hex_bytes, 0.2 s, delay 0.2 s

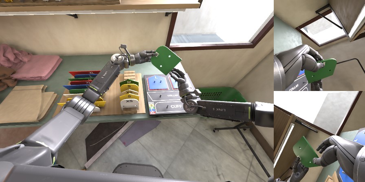R 188 378 437, -78 -34 52, 55 0 83, 24, tips 13 21 105, 18 58 105, 3 58 105, -11 58 102, -23 60 92. L 97 315 500, 91 -24 -34, -40 -26 -88, 0, tips 13 -34 104, 20 -44 105, 5 -44 104, -9 -36 47, -18 -36 42. Base. Head 4 51. Camera 583, 0 78 63, 100 0 0

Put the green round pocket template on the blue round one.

7FC7FE86C800800800DC48008138008007DC8008007ED8008007DD8008007DC8008018007FB800800800FFF800800800800800800800800800800800800800800800800800800800800
